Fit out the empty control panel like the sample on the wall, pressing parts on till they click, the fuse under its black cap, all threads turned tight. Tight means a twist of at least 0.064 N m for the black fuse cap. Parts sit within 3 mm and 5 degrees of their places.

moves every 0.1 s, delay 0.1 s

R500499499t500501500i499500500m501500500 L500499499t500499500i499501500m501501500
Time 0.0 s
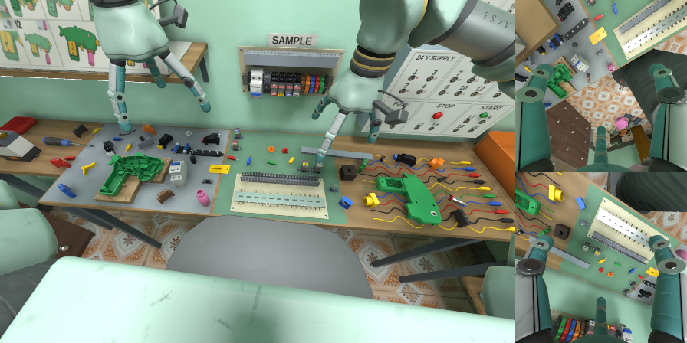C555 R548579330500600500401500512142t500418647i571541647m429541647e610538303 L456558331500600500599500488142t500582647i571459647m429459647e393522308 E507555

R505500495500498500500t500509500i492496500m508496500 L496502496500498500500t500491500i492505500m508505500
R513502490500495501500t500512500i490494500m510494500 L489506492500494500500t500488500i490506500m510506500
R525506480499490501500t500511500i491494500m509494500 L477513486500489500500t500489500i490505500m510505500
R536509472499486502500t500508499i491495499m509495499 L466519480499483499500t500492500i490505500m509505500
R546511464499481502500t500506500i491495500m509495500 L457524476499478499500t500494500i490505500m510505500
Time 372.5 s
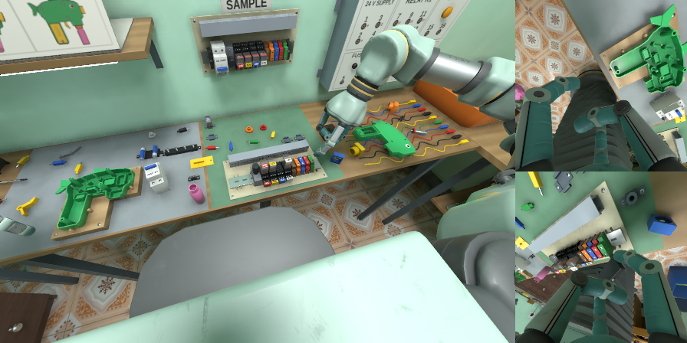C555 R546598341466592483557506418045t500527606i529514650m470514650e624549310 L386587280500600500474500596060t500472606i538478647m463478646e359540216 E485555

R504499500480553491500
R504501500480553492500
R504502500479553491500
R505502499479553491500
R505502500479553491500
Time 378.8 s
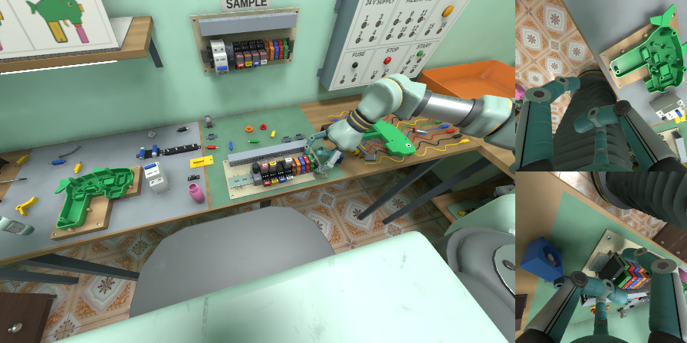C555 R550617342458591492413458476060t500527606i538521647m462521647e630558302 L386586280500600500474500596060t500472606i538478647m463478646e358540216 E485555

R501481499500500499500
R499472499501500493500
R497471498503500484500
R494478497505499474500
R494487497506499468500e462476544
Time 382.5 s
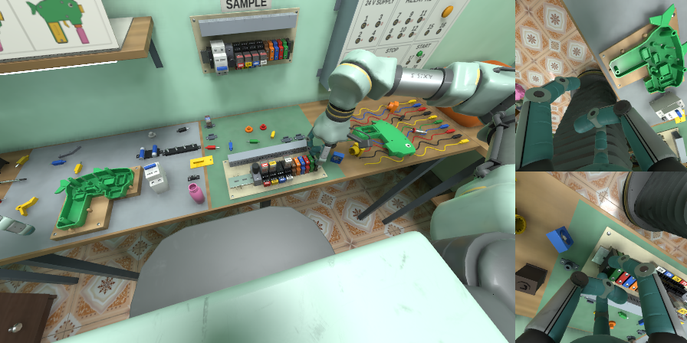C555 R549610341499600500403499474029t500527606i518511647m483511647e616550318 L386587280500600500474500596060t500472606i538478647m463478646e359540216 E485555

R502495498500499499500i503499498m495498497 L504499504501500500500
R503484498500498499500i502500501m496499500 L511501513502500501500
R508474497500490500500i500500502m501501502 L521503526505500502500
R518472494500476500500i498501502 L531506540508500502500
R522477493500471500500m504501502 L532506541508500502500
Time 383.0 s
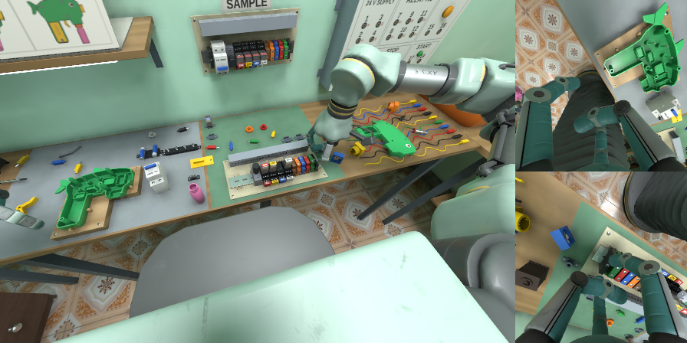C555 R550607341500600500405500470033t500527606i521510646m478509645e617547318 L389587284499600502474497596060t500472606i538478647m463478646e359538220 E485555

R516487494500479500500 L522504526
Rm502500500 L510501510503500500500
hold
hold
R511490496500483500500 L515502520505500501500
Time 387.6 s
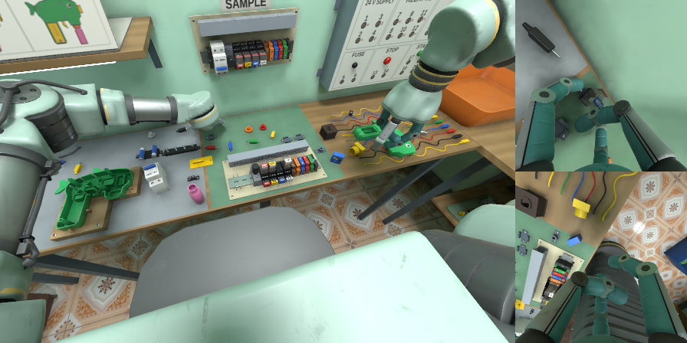C555 R578586332500600500526500403030t500527606i518511646m482510646e634544293 L455614390481567572483426565050t500472606i531482650m470482649e413550307 E485555

Li489506501m511506501
Li488507500m512507500
Li486508498m513508498
Li485508496m514508496
hold
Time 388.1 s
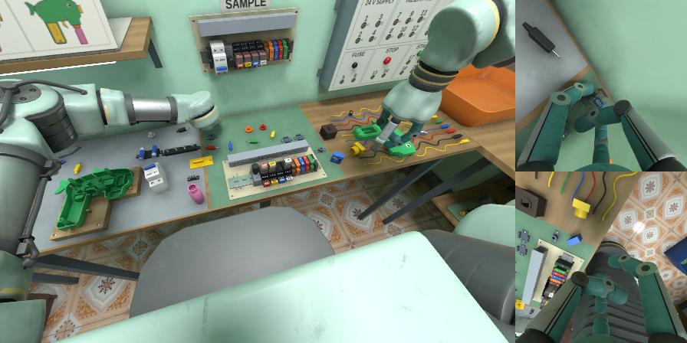C555 R578586332500600500526500403030t500527606i518511646m482510646e634544293 L455614390481567572483426565026t500472606i516492650m484492649e413550307 E485555

Li484508494m515507495
Li483506494m516505495
hold
Li484503494
L499497499
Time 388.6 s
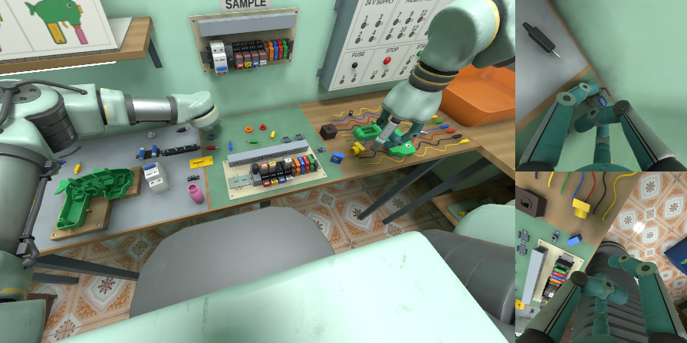C555 R578586332500600500526500403030t500527606i518511646m482510646e634544293 L455614390481567572483426565024t500472606i515495650m485496650e413550307 E485555

L500492497
L501486494
L503478483
L506473471500498499500
L509471455499493499500e502467496
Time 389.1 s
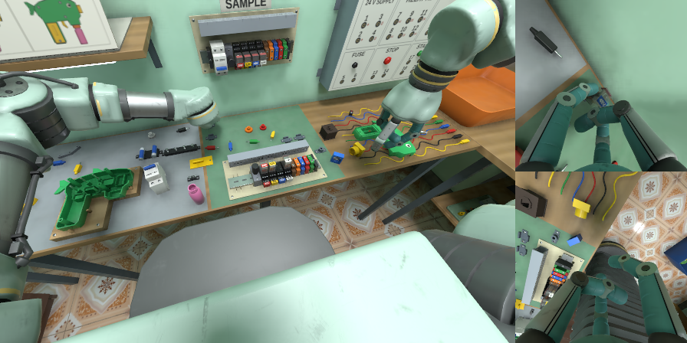C555 R578586332500600500526500403030t500527606i518511646m482510646e634544292 L456607385480567572482426565024t500472606i515495650m485496650e412544306 E485555

L512474445497486498500e515457498
L513478439496480498500e526455500
L514481439496476498500
L514487439496472499500
L514492439497471500500
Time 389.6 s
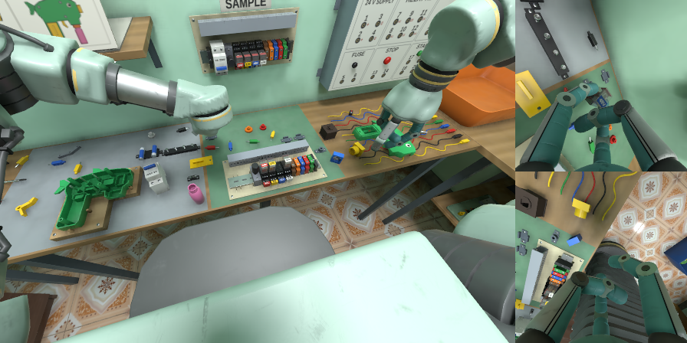C555 R578586332500600500526500403030t500527606i518511646m482510646e634544293 L461598360463571560462429559023t500472606i515495650m485496650e421527306 E485555

L514500439498470501500
L514507439500471502500
L514513441501473503500
L514517444502477504500
L510524457502483504500
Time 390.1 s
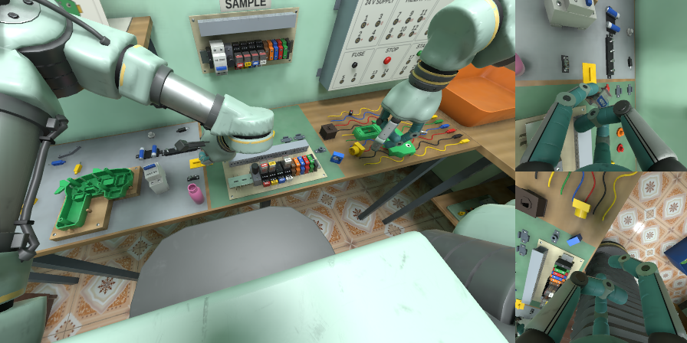C555 R578586332500600500526500403030t500527606i518511646m482510646e633544293 L467602333440569540443428539024t500472606i515495650m485496650e441526310 E485555

L506528472502489503500
L502527486
L501521494500498500500
L499512498
hold
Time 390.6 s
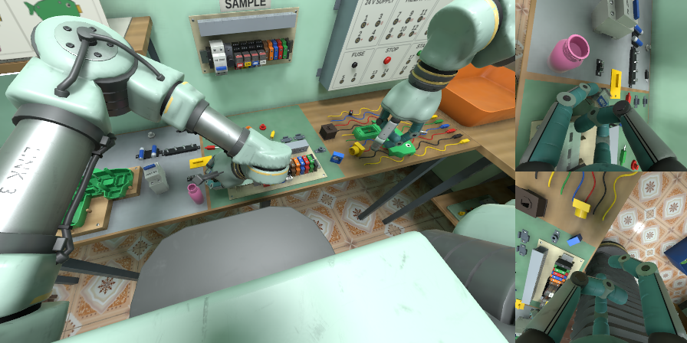C555 R578586332500600500526500403030t500527606i518511646m482510646e633544293 L468612326434567535441426532024t500472606i515495650m485496650e448535312 E485555

hold
hold
hold
L501498498499502498500
L502498497499504497500
hold
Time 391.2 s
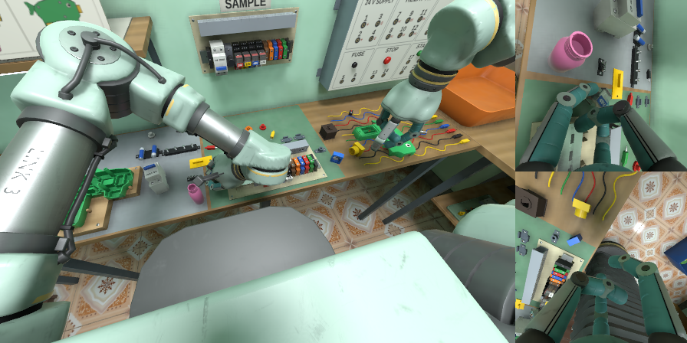C555 R578586332500600500526500403030t500527606i518511646m482510646e633544293 L468613326436568535441427533023t500472606i515495650m485496650e447535312 E485555

L500499498500502499500
L499503499
L499506499
L499508499
L500506499
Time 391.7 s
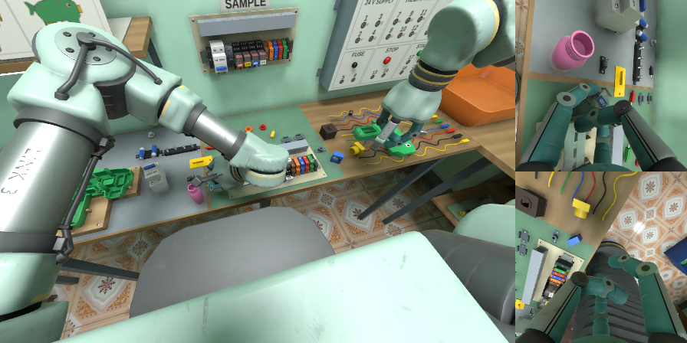C555 R578586332500600500526500403030t500527606i518511646m482510646e633544293 L469614325438569537441428535023t500472606i515495650m485496650e446537313 E485555

hold
hold
hold
Li511494501m489494501
Li509495499m491495499
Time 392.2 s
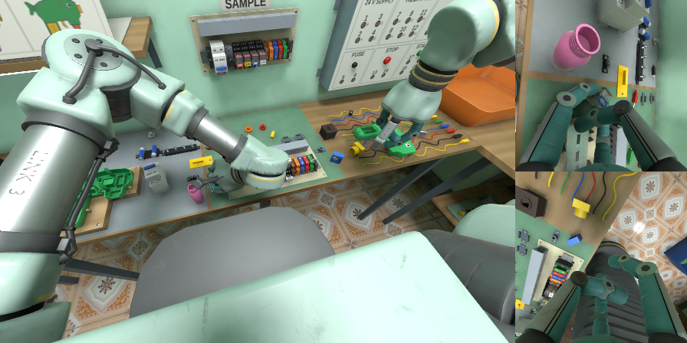C555 R578586332500600500526500403030t500527606i518511646m482510646e633544293 L469615325438569537441428535023t500472606i515496650m485497650e447538313 E485555

Li509495499m491494499
Li508494499m492494499
L499499499i503495499m497495499
Li500496499m499496499
Li499498498m501497498
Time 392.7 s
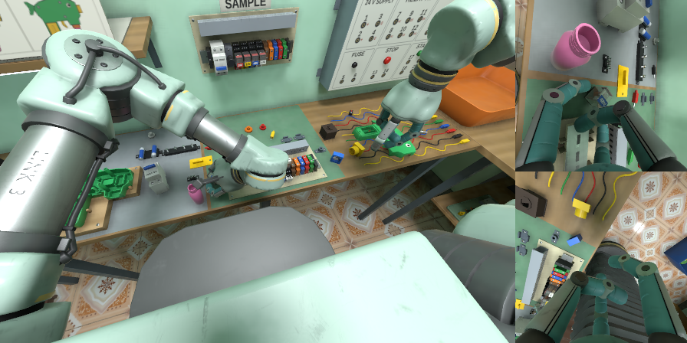C555 R578586332500600500526500403030t500527606i518511646m482510646e633544293 L469616325438569537441428535040t500472606i525487648m475488648e447538313 E485555

hold
Li500499499
hold
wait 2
L499489499
L500478499498501500500
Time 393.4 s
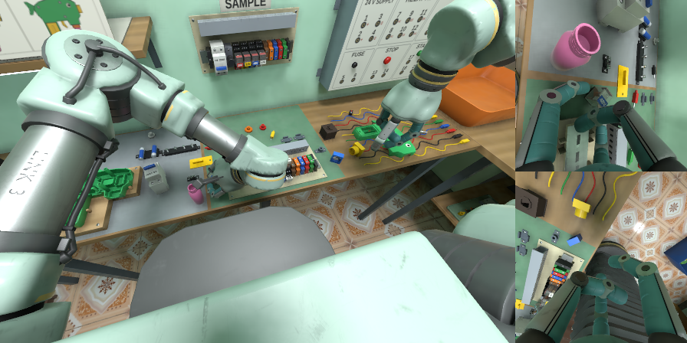C555 R578586332500600500526500403030t500527606i518511646m482510646e633544293 L469616325438569537441428535040t500472606i525486647m475486647e447537313 E485555

L500471500490508498500
L501471502481517497500
L501476503472527495500
L501482504468535493500
L500488503466540491500
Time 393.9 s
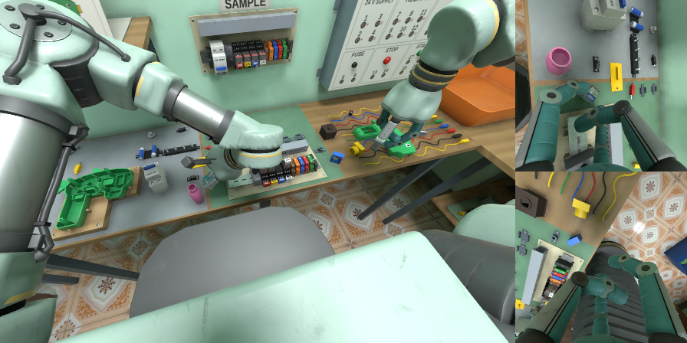C555 R578586332500600500526500403030t500527606i518511646m482510646e633544293 L470605326449580531450443564040t500472606i525486647m475486647e434528309 E485555

L499491503468543490500
L498494503471545489500
L498496503474546488500
L497499502478544487500
L497500502482541486500
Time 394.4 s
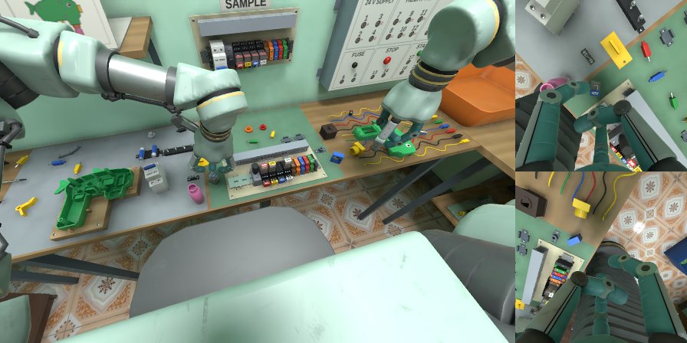C555 R578586332500600500526500403030t500527606i518511646m482510646e634544293 L470603328479597513503487599040t500472606i525486647m475486647e415529304 E485555

L497502501486535487500
L498504501490529489500
L499506500494519492500
L499507500497511495500
L499505499499505498500
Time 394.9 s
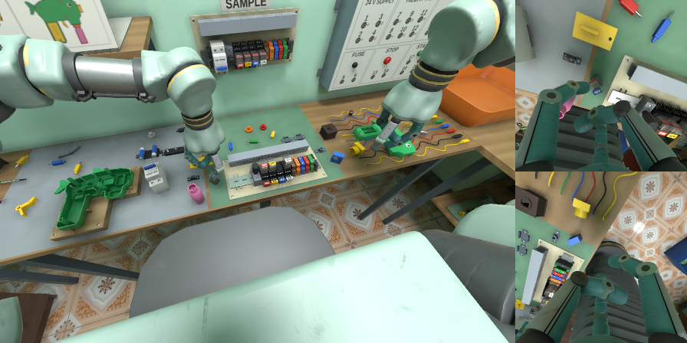C555 R578586332500600500526500403030t500527606i518511646m482510646e634544293 L471605328499600500546500589040t500472606i525486647m475486647e407534302 E485555

hold
hold
hold
hold
Li505497500m495497500
hold
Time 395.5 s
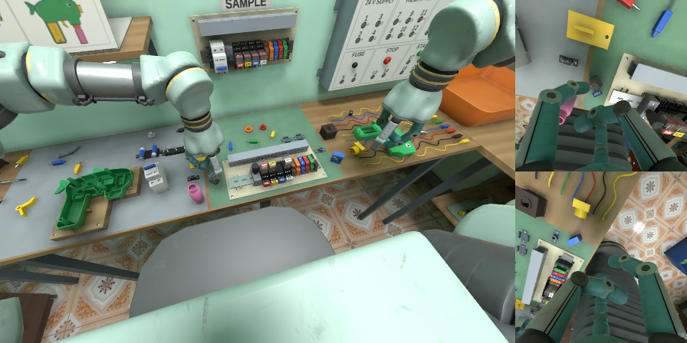C555 R578586332500600500526500403030t500527606i518511646m482510646e634544293 L470606328500600500549500587040t500472606i525486647m475486647e406535302 E485555

hold
hold
hold
hold
hold
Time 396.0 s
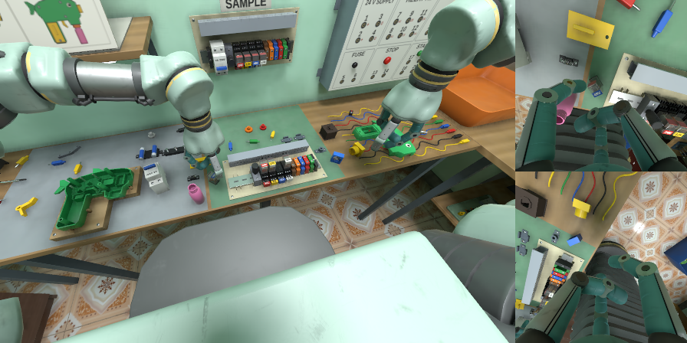C555 R578586332500600500526500403030t500527606i518511646m482510646e634544293 L470606328500600500549500587048t500472606i529483647m471483647e406535302 E485555

hold
hold
L499510499500501500500
L499521499
L499527499500502499500
L500523499
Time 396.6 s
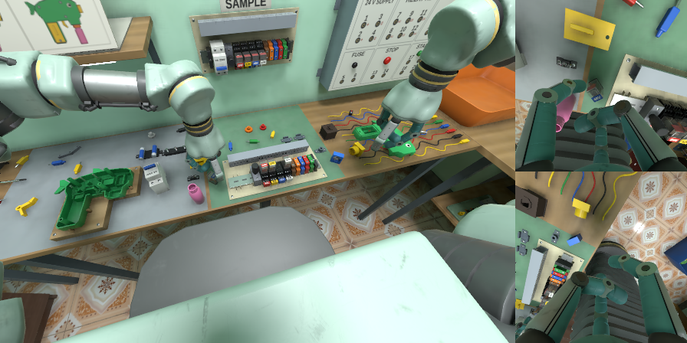C555 R578586332500600500526500403030t500527606i518511646m482510646e634544293 L470612328500600500550500587048t500472606i530483647m470483647e406539303 E485555

L500514498
hold
hold
hold
hold
